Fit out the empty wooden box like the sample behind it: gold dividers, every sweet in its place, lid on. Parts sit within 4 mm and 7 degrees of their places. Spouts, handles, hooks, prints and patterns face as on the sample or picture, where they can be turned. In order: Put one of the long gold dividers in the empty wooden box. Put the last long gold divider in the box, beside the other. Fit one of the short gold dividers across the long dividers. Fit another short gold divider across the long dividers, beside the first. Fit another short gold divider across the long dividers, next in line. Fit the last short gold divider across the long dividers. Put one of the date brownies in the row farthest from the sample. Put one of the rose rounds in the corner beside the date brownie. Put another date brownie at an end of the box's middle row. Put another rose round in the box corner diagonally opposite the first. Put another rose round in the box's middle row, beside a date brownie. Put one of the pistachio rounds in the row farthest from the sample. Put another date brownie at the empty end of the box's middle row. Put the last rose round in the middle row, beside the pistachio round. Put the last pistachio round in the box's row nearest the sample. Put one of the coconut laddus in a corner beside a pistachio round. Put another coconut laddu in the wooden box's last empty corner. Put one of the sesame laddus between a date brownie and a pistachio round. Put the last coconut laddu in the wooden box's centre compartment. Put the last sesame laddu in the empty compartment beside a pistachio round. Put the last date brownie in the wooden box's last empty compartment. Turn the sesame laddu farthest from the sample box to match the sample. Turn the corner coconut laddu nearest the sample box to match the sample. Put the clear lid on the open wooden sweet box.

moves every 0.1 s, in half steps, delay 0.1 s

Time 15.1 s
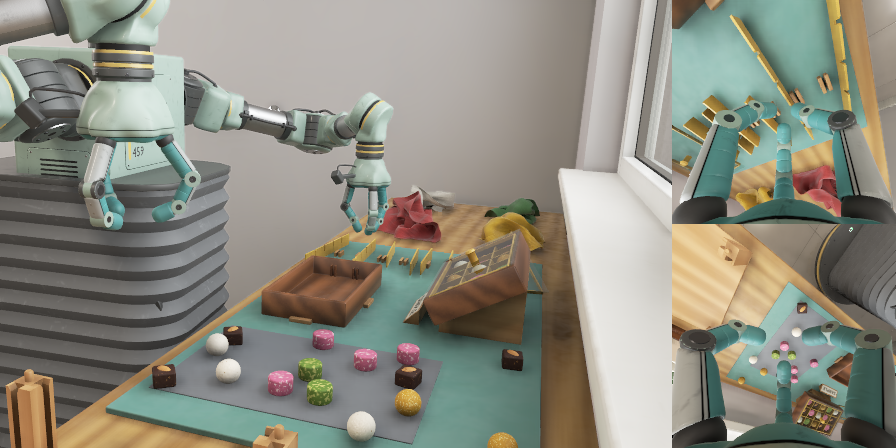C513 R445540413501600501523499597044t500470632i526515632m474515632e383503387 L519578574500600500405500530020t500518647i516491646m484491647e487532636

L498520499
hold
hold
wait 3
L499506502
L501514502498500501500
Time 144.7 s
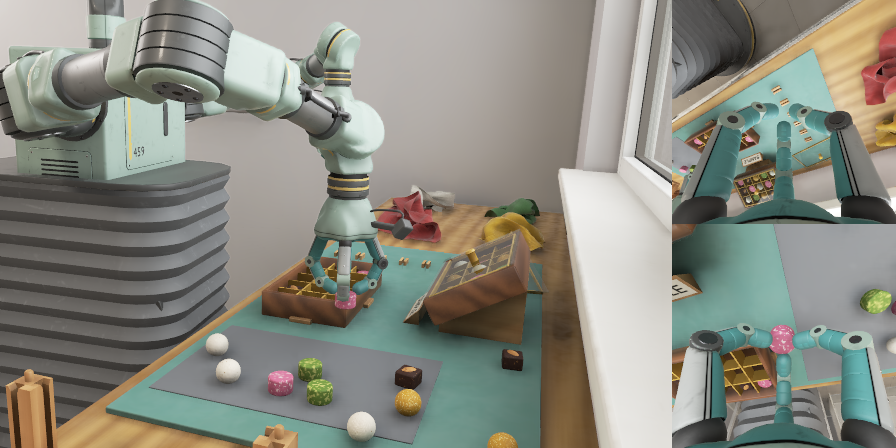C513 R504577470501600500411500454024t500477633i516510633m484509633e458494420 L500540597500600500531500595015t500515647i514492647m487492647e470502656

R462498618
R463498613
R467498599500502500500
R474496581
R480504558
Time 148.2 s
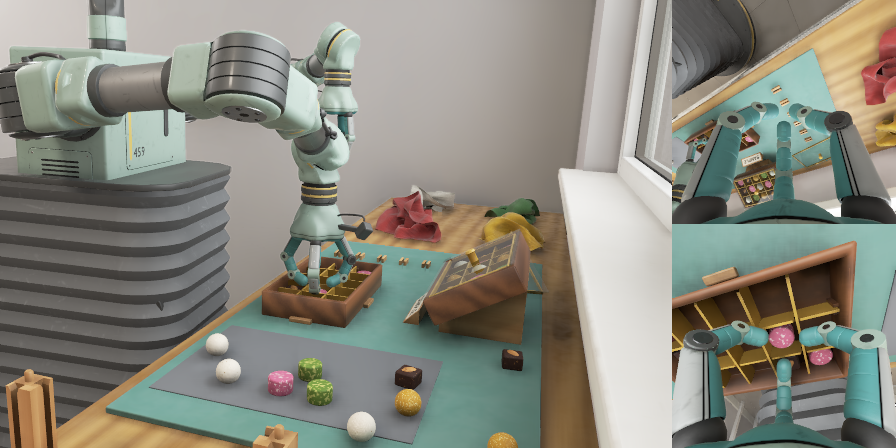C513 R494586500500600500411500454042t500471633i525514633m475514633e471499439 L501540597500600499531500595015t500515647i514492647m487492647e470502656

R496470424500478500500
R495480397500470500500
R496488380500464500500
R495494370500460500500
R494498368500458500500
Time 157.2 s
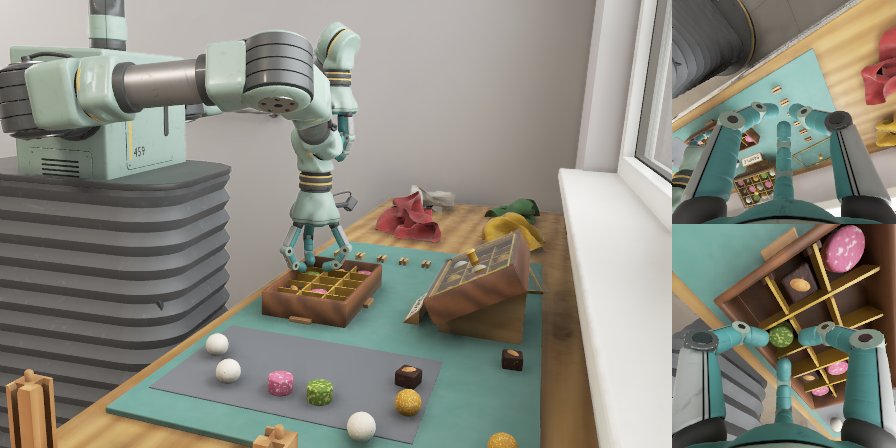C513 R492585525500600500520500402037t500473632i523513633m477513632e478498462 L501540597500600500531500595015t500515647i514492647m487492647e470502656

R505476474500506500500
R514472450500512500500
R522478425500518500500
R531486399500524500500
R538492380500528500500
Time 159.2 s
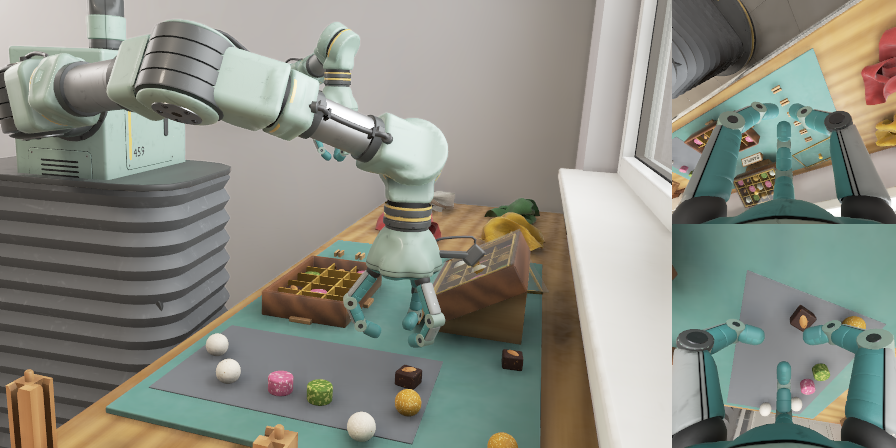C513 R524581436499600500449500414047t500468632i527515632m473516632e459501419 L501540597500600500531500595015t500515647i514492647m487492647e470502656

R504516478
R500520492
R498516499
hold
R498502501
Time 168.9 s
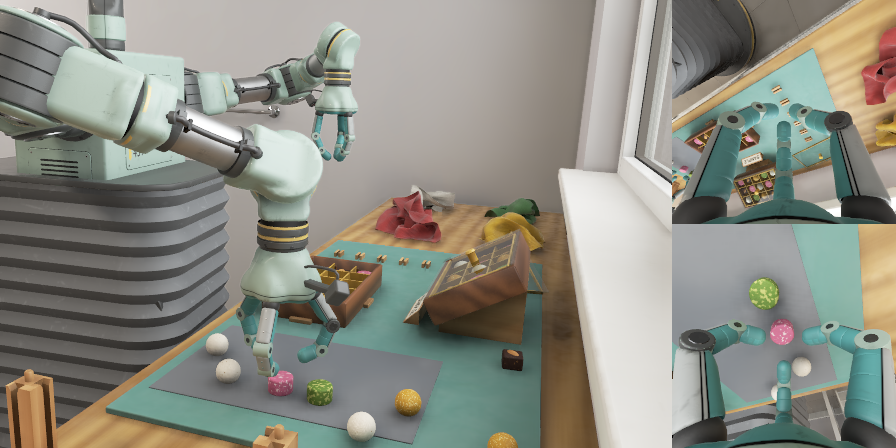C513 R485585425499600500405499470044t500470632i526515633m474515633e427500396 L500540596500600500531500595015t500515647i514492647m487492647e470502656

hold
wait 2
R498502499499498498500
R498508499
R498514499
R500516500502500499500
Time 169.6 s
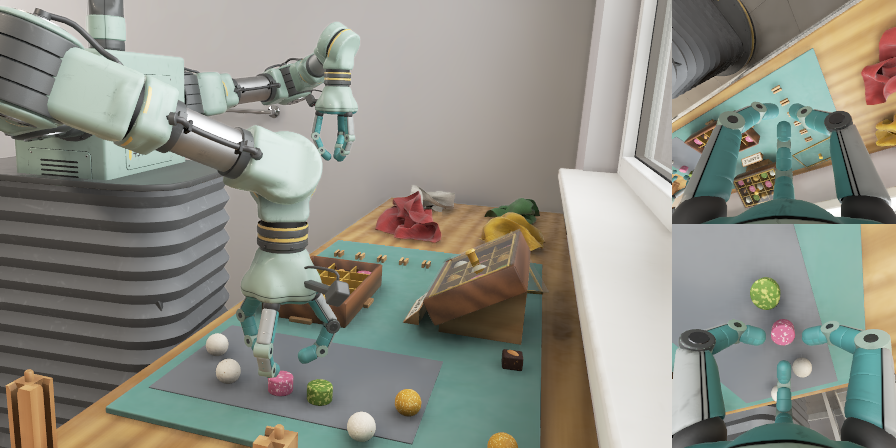C513 R485586425500600500405500469044t500470632i526515633m474515633e427501395 L500540597501600500531500595015t500515647i514492647m487492647e470502656

R500516500
R498514501
R498510501
R498508501
hold
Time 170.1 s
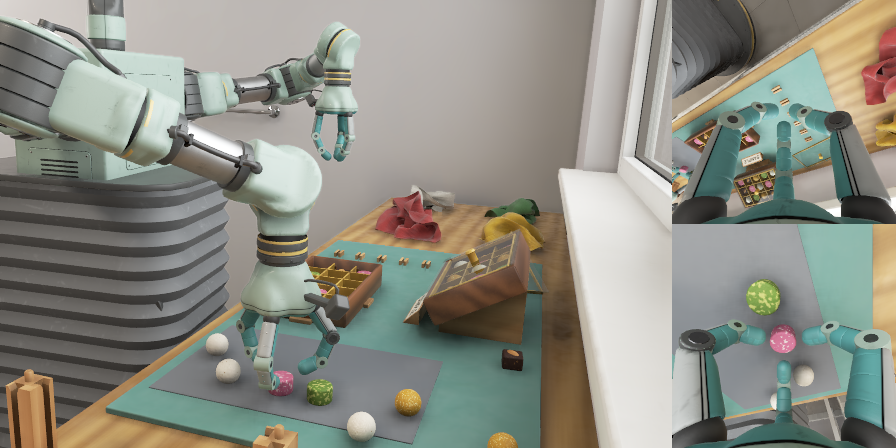C513 R485590425500600501405500469044t500470632i526515633m474515633e427503395 L500540596500600500531500595015t500515647i514492647m487492647e470502656

hold
hold
Rt500502500i496498500m504498500
Rt500503500i495497500m505497500
R498498499
Rt500506500i495497500m505497500
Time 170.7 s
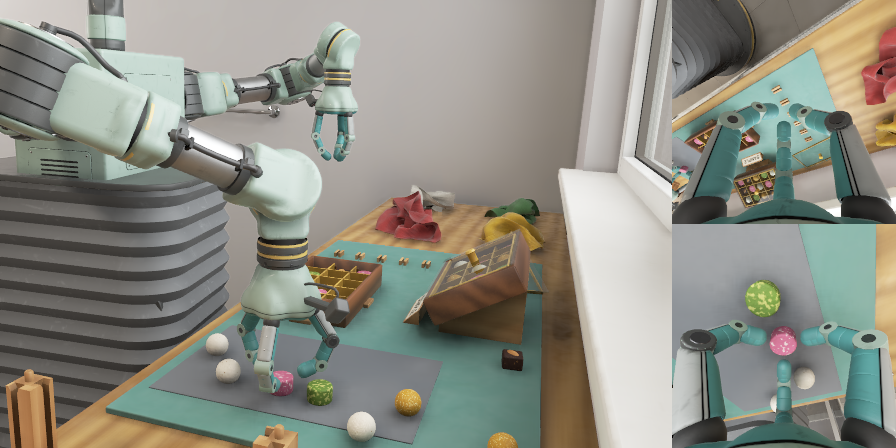C513 R485590425500600500405500469038t500472632i522513633m477513633e427503396 L500540597501600500531500595015t500515647i514492647m487492647e470502656

Ri495497500m505497500
R498498501i495497500
Rt500503500i495497500m505497500
Rt500503500i495497500m505497500
Rt500504500i499500499m500500499
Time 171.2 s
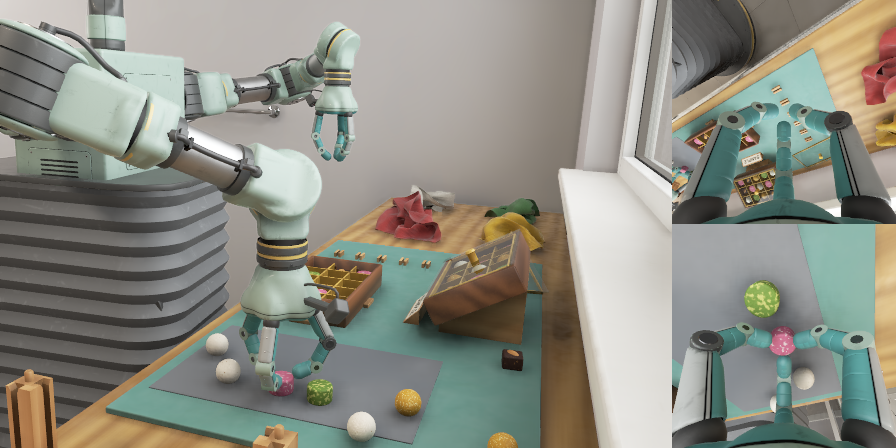C513 R485590425500600501405500469025t500478633i516510633m483510633e427503396 L500540597501600500531500595015t500515647i514492647m487492647e470502656

Rt500500499i497498498m503498498
Rt500502498i495497496m505497496
hold
R499498502
R499488511m505498498
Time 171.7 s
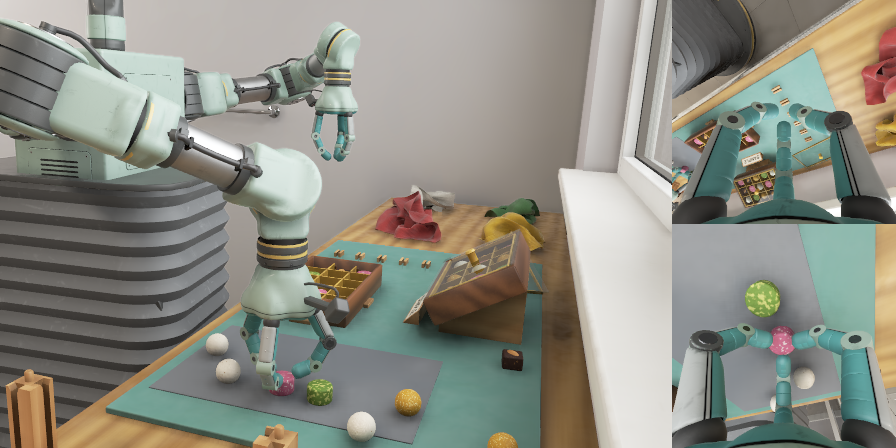C513 R485590425500600501405500469024t500478632i516509633m483509633e427503396 L500540597500600500531500595015t500515647i514492647m487492647e470502656

R503472524500498500500
R508448548
R511430574500496500500
R517434599500496500500
R518450618500494500500
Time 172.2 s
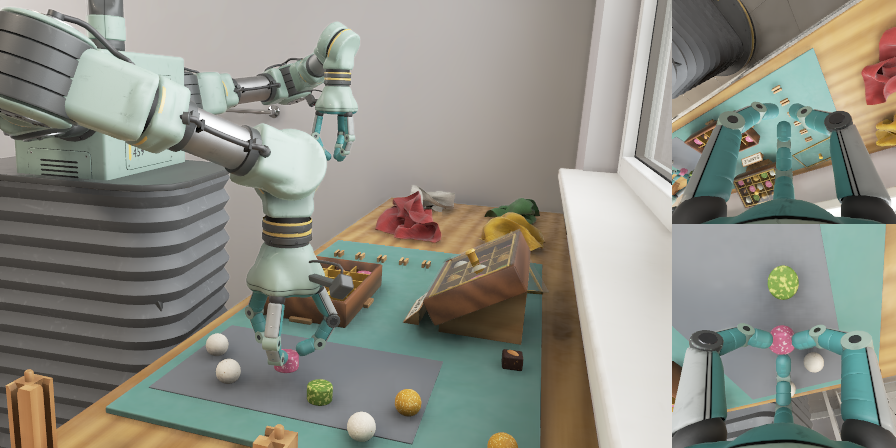C513 R487582435500600501405500468024t500478632i516509633m483509633e432498399 L500540596500600500531500595015t500515647i514492647m487492647e470502656

R521474627500494500500
R521488629500494500500e592490565
R522496631500494500500e595490574
R521496629500494500500e592498579
R522498631500494500500e586502581
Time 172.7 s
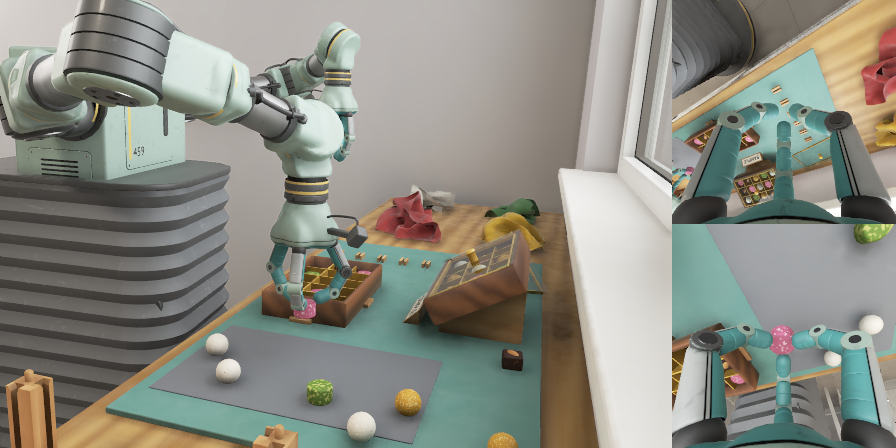C513 R492577462500600500407500463024t500478632i516509633m483509633e451495413 L501540597500600500531500595015t500515647i514492647m487492647e470502656

R521498629502494499500
R521498629502494499500
R521498629502494499500
R521498629500494500500
R521498627500494500500
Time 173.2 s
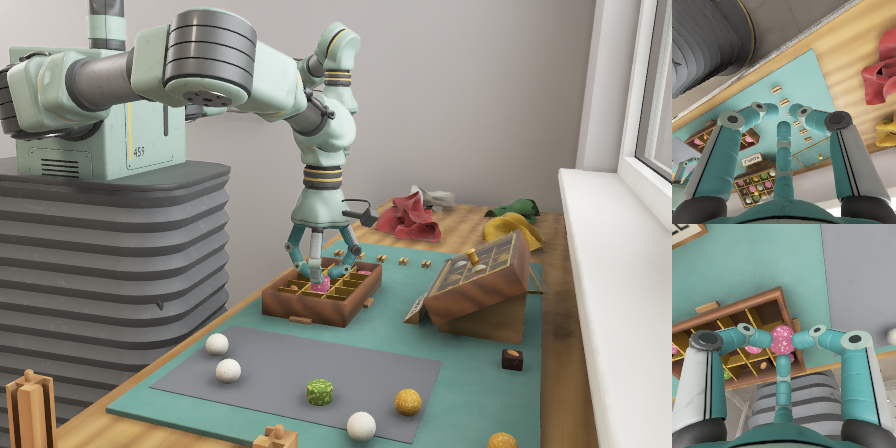C513 R496577491500600500409500459024t500478632i516509633m483509633e468496434 L501540597500600500531500595015t500515647i514492647m487492647e470502656

R520496623
R518496618502496499500
R515496600502496499500
R512500578502496499500
R508508550
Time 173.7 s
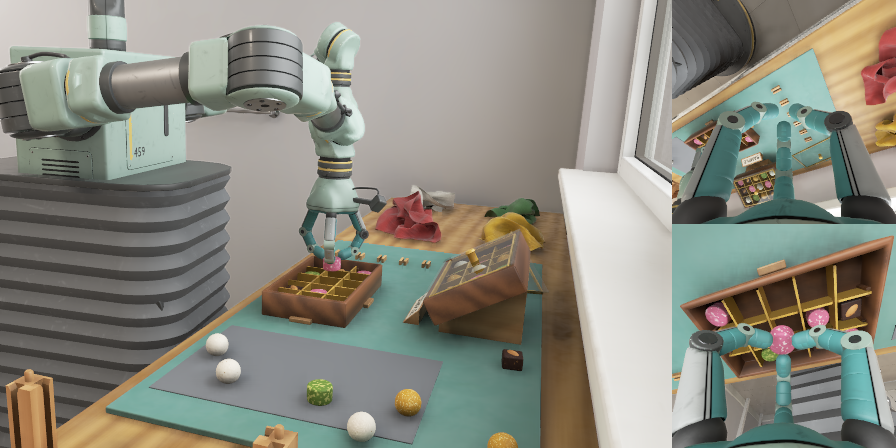C513 R501577517499600500410499456024t500478632i516509633m483509633e477498455 L501540597500600500531500595015t500515647i514492647m487492647e470502656

R504520528
R500528513
R499532502
R498530501
R498524499
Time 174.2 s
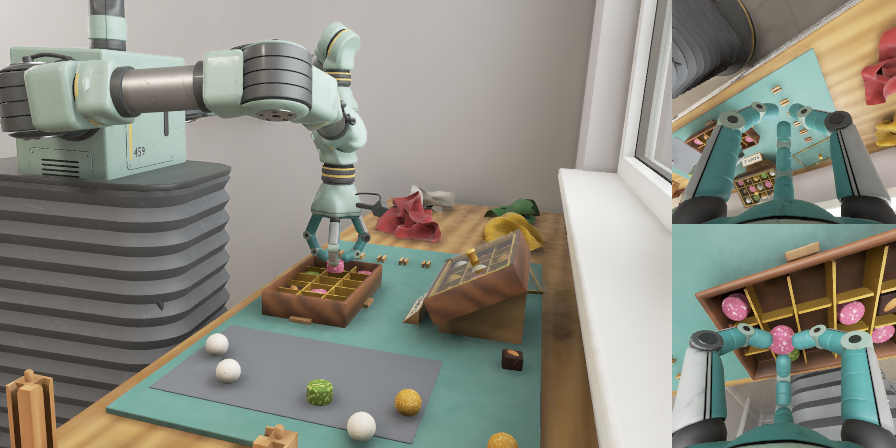C513 R502583522499600500410500455024t500478632i516509633m483509633e478502459 L500540597500600500531500595015t500515647i514492647m487492647e470502656

R498516499i496499498m505499497
R497508497499500498500
R498504499
hold
hold
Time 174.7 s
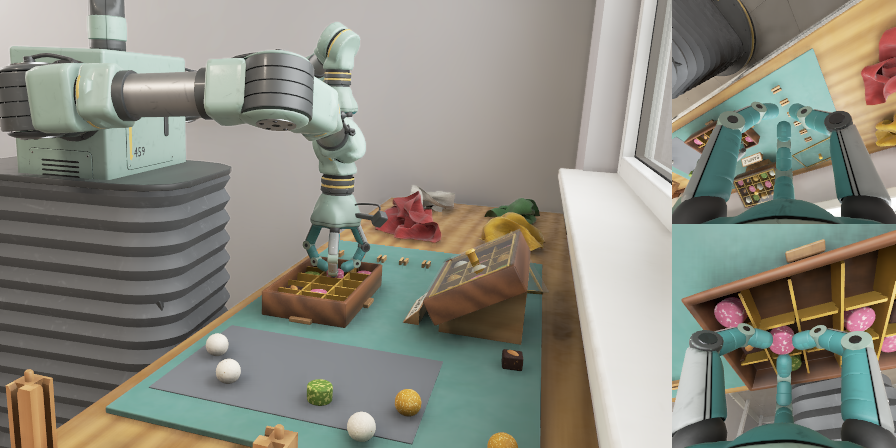C513 R502586522500600500411500455024t500478632i516510633m484510633e479504459 L500540597500600500531500595015t500515647i514492647m487492647e470502656

hold
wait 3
R497496497
hold
Ri496497498m504498498
hold
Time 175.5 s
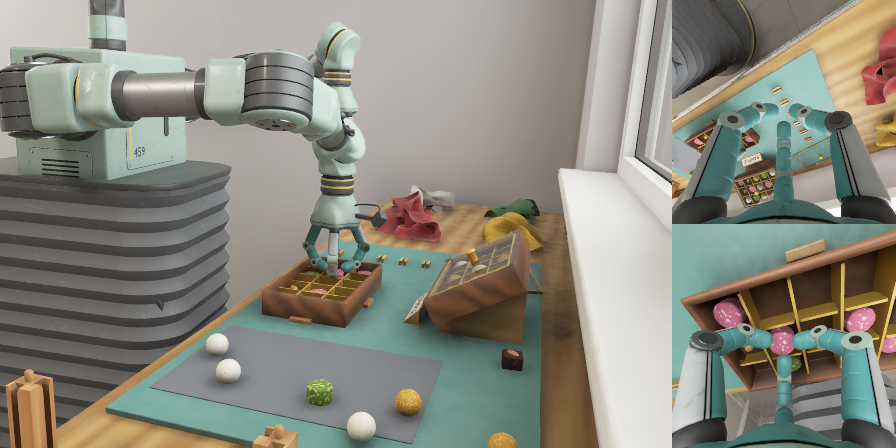C513 R502586522500600500411500455024t500478632i516510633m484510632e479504459 L500540597500600500531500595015t500515647i514492647m487492647e470502656

hold
R494498500
hold
R494500500
Ri497498498m502498499
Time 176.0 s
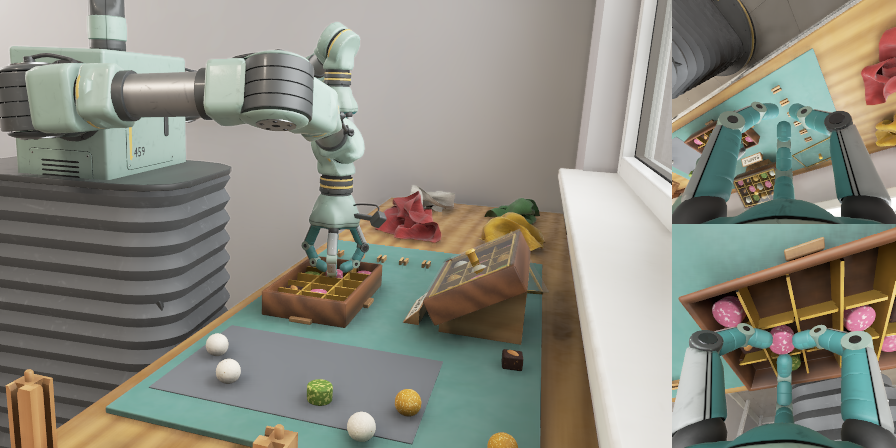C513 R501586522500600500411500455024t500478632i516510633m484510632e479504459 L500540597500600500531500595015t500515647i514492647m487492647e470502656

Rt500501499i499499499m501499499
Rt500499500i501500500m499500500
Rt500498500i502501500m498501500
Rt500496500i504502500m497502500
Ri506504500m494503500
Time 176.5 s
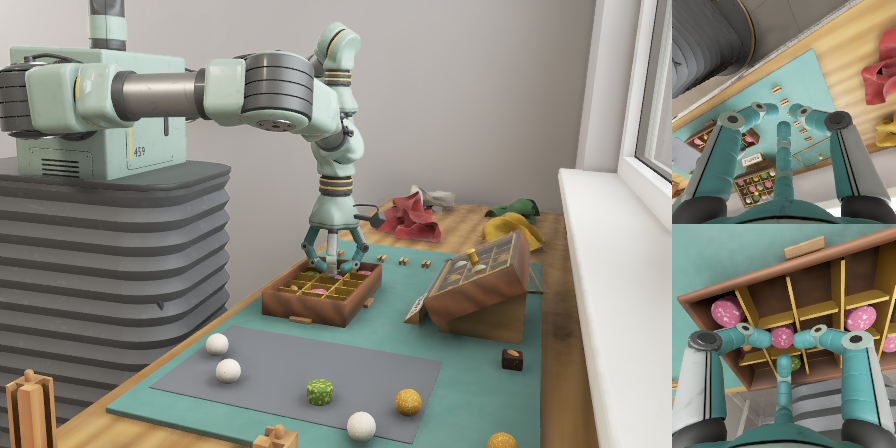C513 R501586522500600500411500455028t500476632i518510633m483510632e479504459 L501540597500600500531500595015t500515647i514492647m487492647e470502656

Rt500498500
hold
Ri501500499
Rt500501500
R497496497t500497500i503501499m497502500
R496486487500498500500t500496500i504502500m496502500
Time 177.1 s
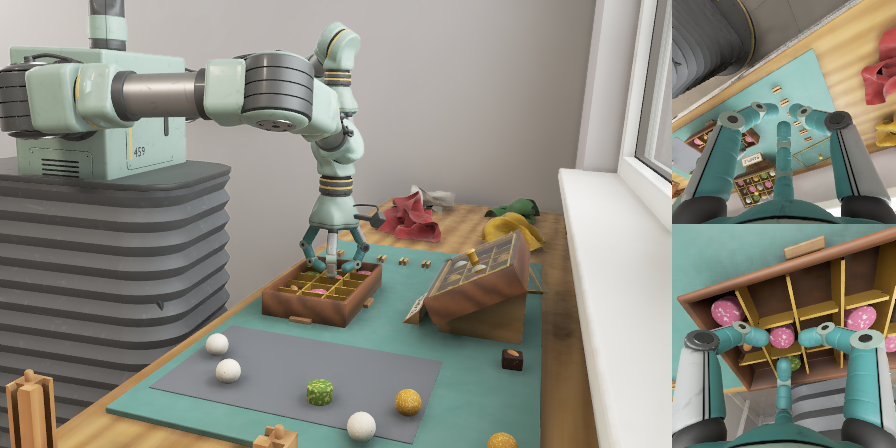C513 R501586522500600500411500455036t500474632i523513632m477513632e479504459 L501540597500600500531500595015t500515647i514492647m487492647e470502656

R496474472
R494468443500496500500
R492470417500496500500
R492480388500494500500
R491490371500494500500
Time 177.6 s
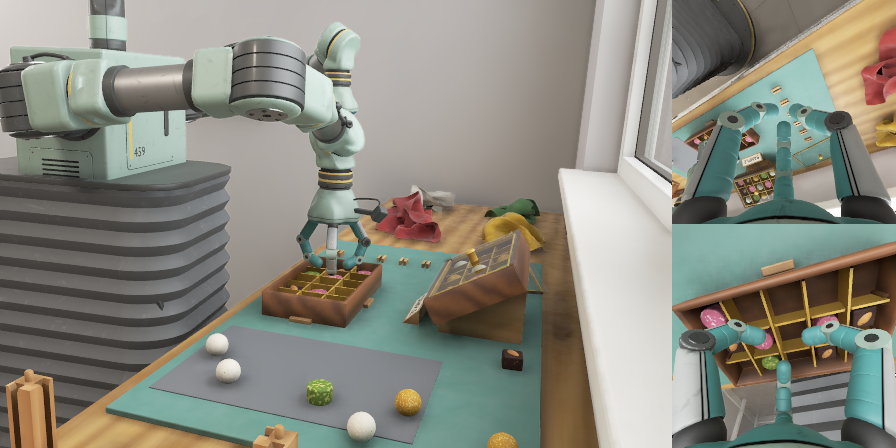C513 R501581509500600500412500453044t500470632i526515632m474515633e475500447 L500540597500600499531500595015t500515647i514492647m487492647e470502656

R490496361500492500500
R490498359500492500500
R490496361500492500500
R488498362500492500500
R488498362500492500500
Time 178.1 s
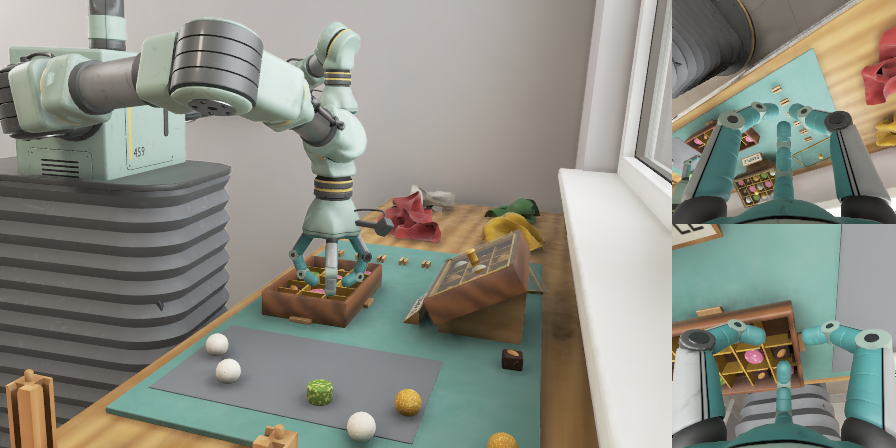C513 R500581482500600500414501448044t500470632i526515633m474515633e465498428 L500540597500600499531500595015t500515647i514492647m487492647e470502656

R490498359498492501500
R492498359498492501500
R490498359498492501500
R490498359500492500500
R490498361500494500500e436496452
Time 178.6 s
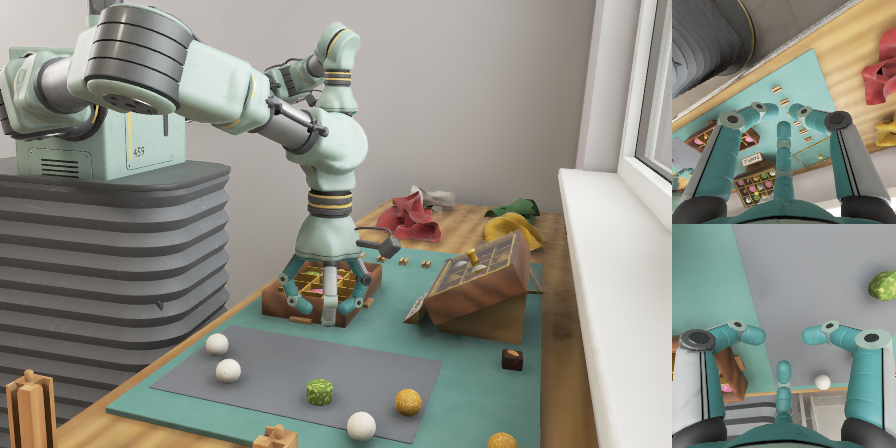C513 R498581448500600500418500442044t500470632i526515633m474515633e446497408 L500540597500600499531500595015t500515647i514492647m487492647e470502656

R490498367500494500500
R491498378500494500500
R491498400498494501500
R492500425
R495508454498496501500
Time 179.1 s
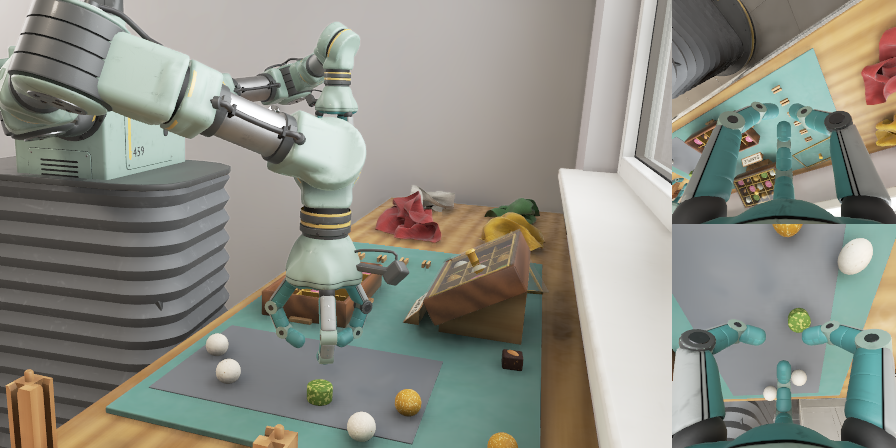C513 R497581425500600500421500439044t500470632i526515633m474515633e436497401 L500540596501600500531500595015t500515647i514492647m487492647e470502656

R497518476
R497520490
R499516498
hold
hold
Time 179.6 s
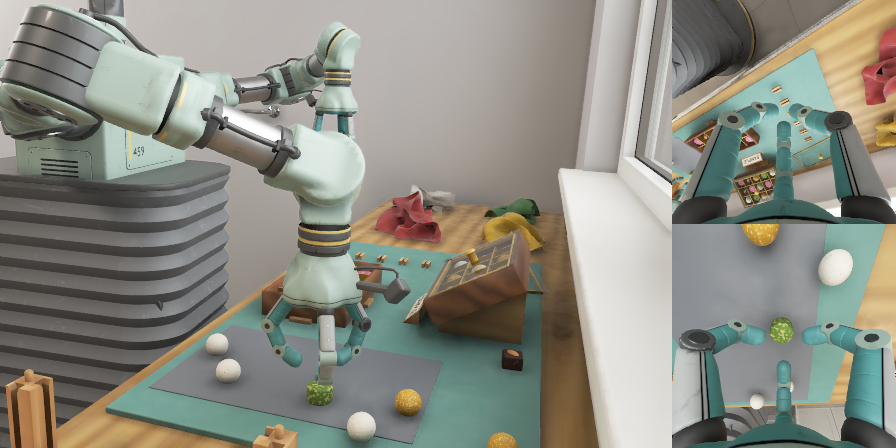C513 R497585420499600500421499438044t500470632i526515633m474515633e435500400 L500540597500600500531500595015t500515647i514492647m487492647e470502656

R498498501
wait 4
R498498501
hold
R499498502
hold
hold
hold
R498502499
R498506499501502498500
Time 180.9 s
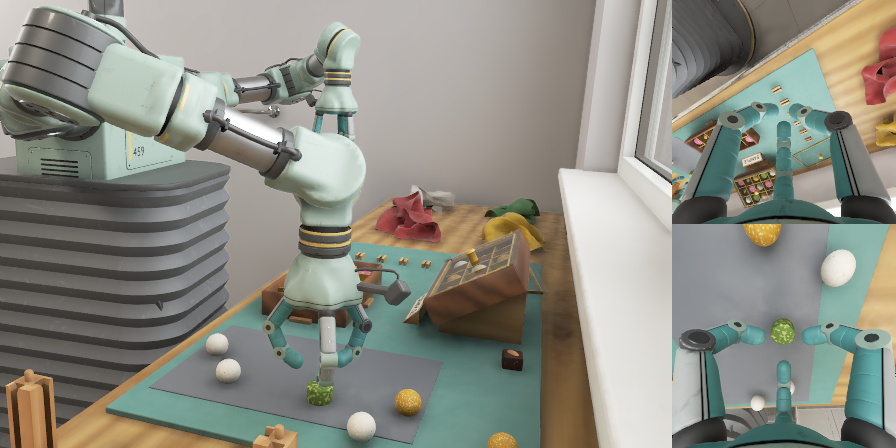C513 R497585420500600500421500438044t500470632i526515633m474515633e435500400 L500540597500600500531500595015t500515647i514492647m487492647e470502656

R498512499
R498516501
R498516501
R498514501
R498510501
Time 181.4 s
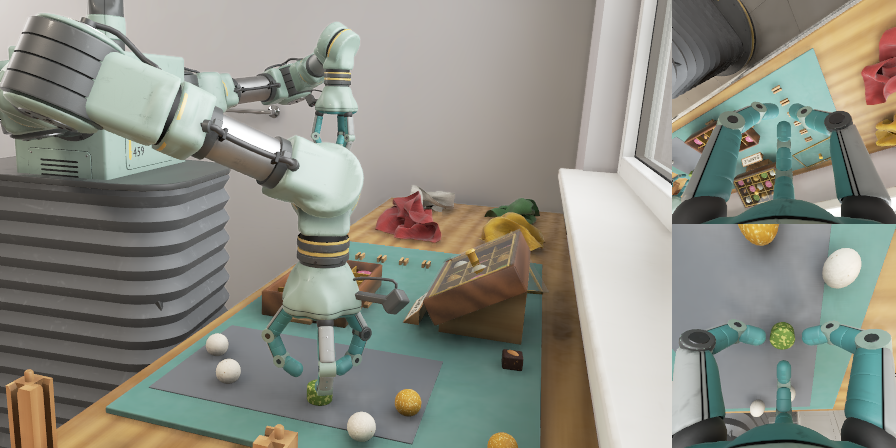C513 R497589420500600500421501439044t500470632i526515633m474515633e435502400 L500540596501600500531500595015t500515647i514492647m487492647e470502656

R496508501
R498504501
R498502501
hold
Rt500502500i496498500m504498500
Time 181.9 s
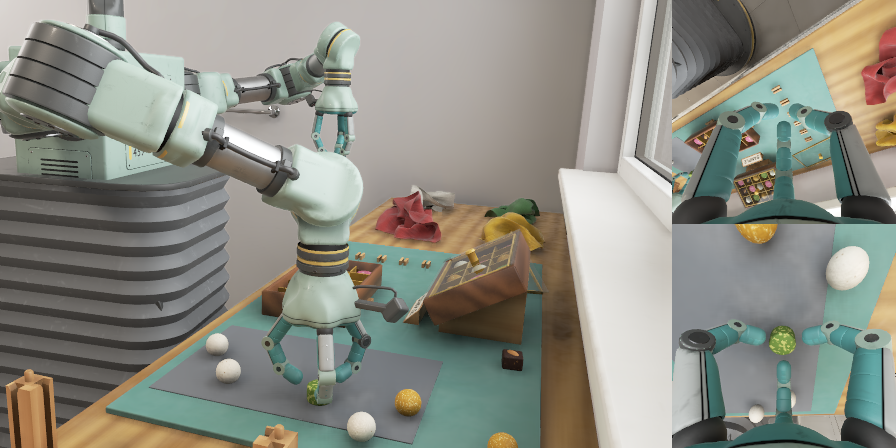C513 R497590420500600500421501439044t500470632i526515633m474515633e435503400 L500540597501600500531500595015t500515647i514492647m487492647e470502656

Rt500503500
Rt500503500i496498500m504498500
Rt500505500i496498500m504498500
Rt500505500i496498500m504498500
Ri496498500m504498500
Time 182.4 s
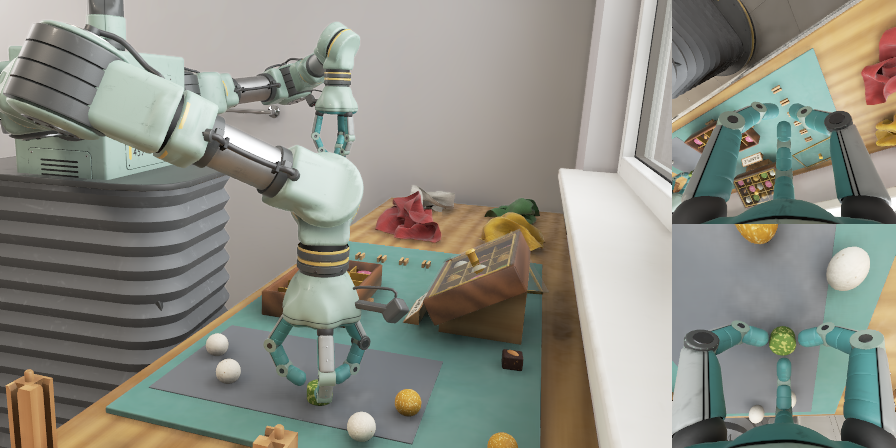C513 R497590420500600500421501439034t500474632i521512633m479512633e435503400 L500540597501600500531500595015t500515647i514492647m487492647e470502656

Rt500503500i496498500m504497500
Rt500503500i496498500m504497500
Rt500503500i496497500m504497500
Rt500499500i496497500m502499500
Rt500500499i499499499m502499499
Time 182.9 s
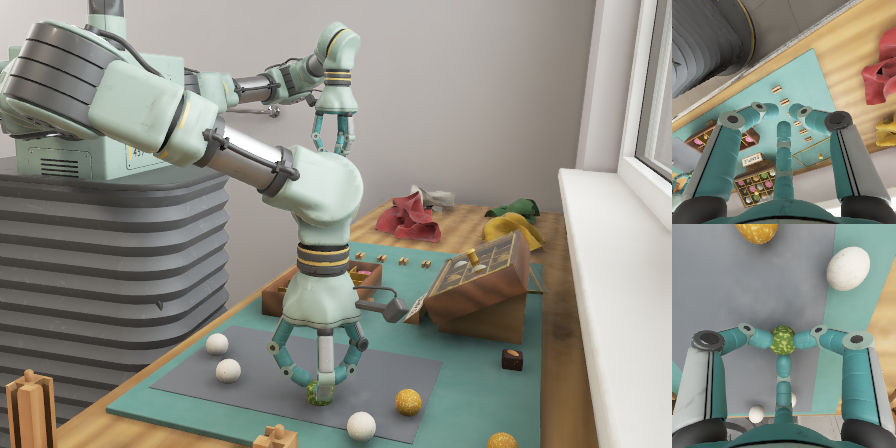C513 R497590420501600500421501439024t500478633i517510633m483510633e435503400 L500540597501600500531500595015t500515647i514492647m487492647e470502656

Rt500503498i496498497m504498497
R497498503t500503499i498500498m503499498
R499486511
R499472525t500502499
R505446551500498500500i498498498m502498498
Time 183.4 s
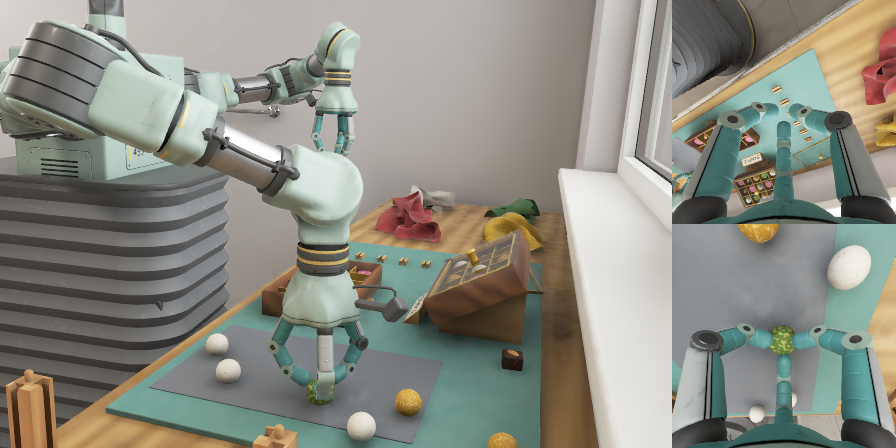C513 R497589421500600500421501439024t500478633i516510633m484510633e436502400 L500540596500600500531500595015t500515647i514492647m487492647e470502656

R506428577
R510428605500496500500
R513444623
R514468631500496500500
R514486633
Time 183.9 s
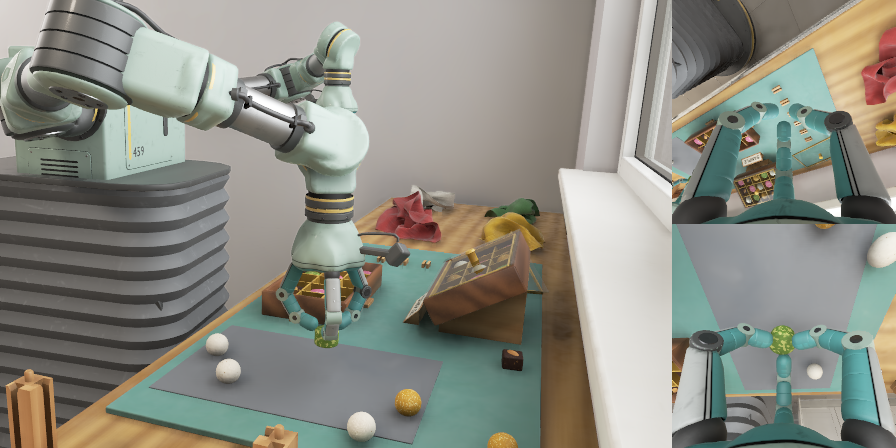C513 R499578438501600500422501437024t500478633i516509632m483509632e441495404 L500540597501600500531500595015t500515647i514492647m487492647e470502656

R512494634500496500500e576494565
R512498634e578494575
R512498634500496500500t500503498m502497499
R512498634
R514496631502496499500
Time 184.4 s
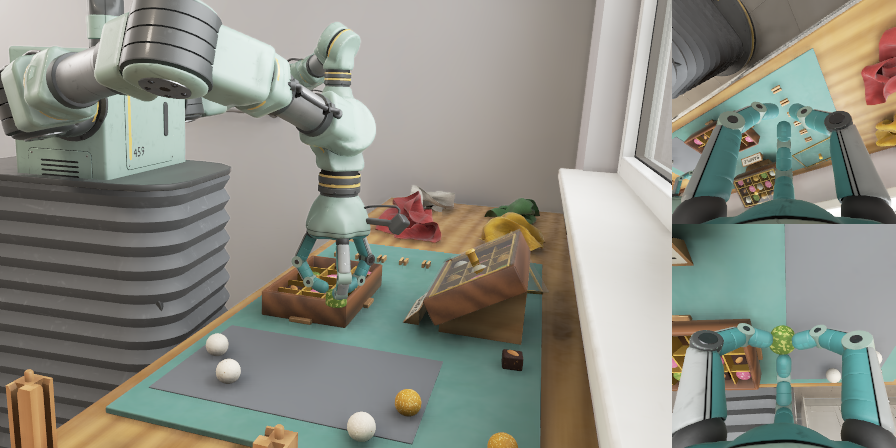C513 R502576471500600500424500435024t500478633i516509632m483509633e460493423 L501540597500600500531500595015t500515647i514492647m487492647e470502656

R512498624i497499499m503498498
R510498603
R505500582500498500500
R503508553
R501520531m504498498
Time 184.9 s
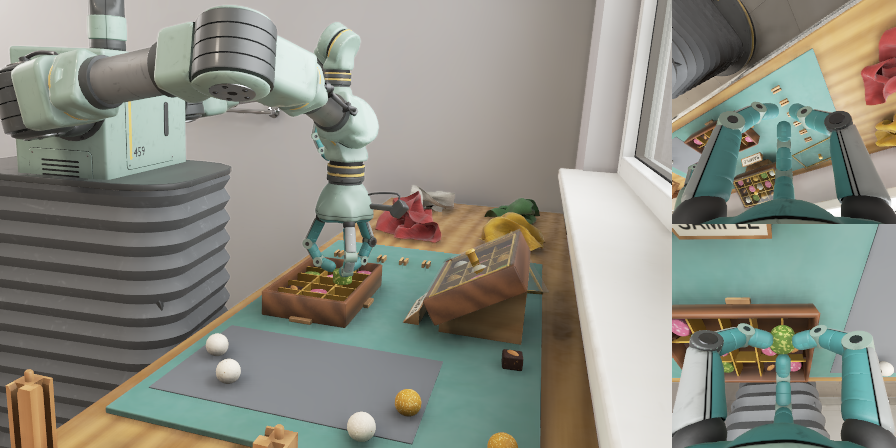C513 R505576495500600500425500434024t500478632i516509632m483509633e470494439 L501540597500600500531500595015t500515647i514492647m487492647e470502656

R500530513
R499532502
R498528499i497498498
R498524499
R498516499
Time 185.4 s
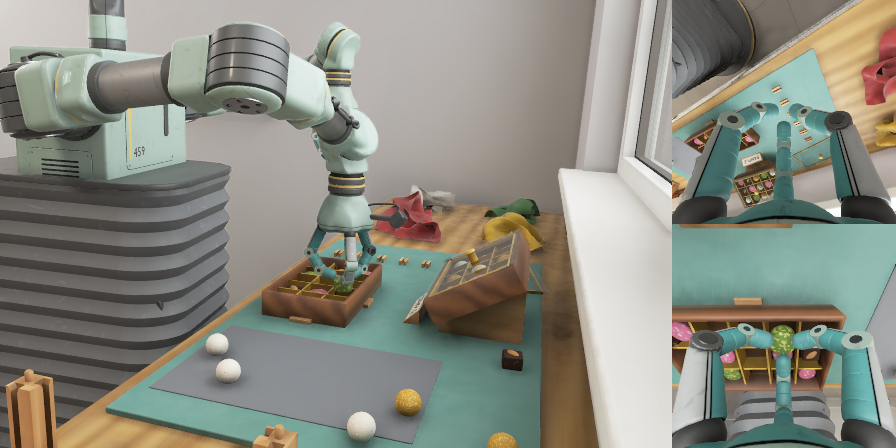C513 R505583497500600500425500434024t500478632i516509633m483509633e472499440 L501540597500600500531500595015t500515647i514492647m487492647e470502656

R498510499
hold
hold
hold
hold
hold
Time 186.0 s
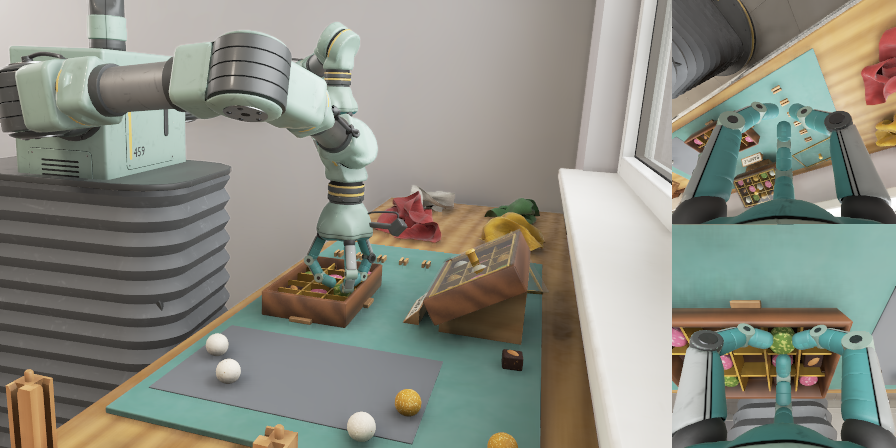C513 R505585497500600500425500434024t500478632i516509633m483509633e472500440 L501540597500600500531500595015t500515647i514492647m487492647e470502656

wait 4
R496498499
R496500499
hold
R498502499t500502499m503498498
Rt500501500i499499500m501499500
Rt500499500i501500500m499500500
Rt500498500i502501500m498501500
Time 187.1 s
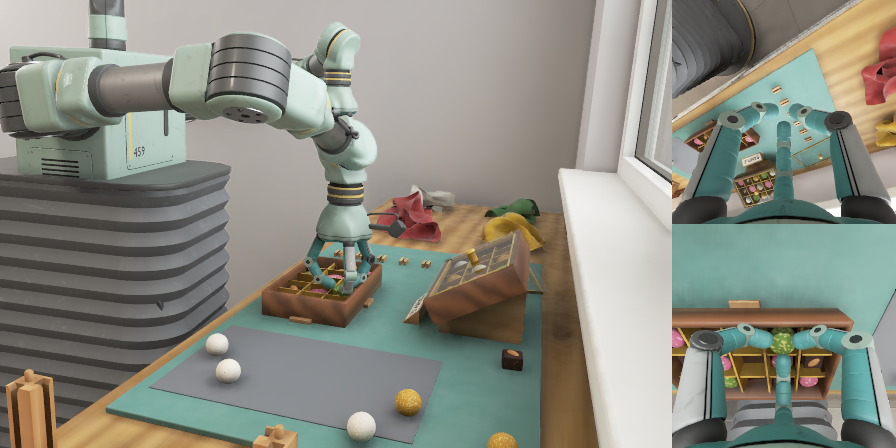C513 R505586497500600500425500434024t500478632i517509633m483509633e472500440 L501540597500600500531500595015t500515647i514492647m487492647e470502656

Rt500496500i504502500m497502500
Rt500496500i506504500m494504500
hold
hold
hold
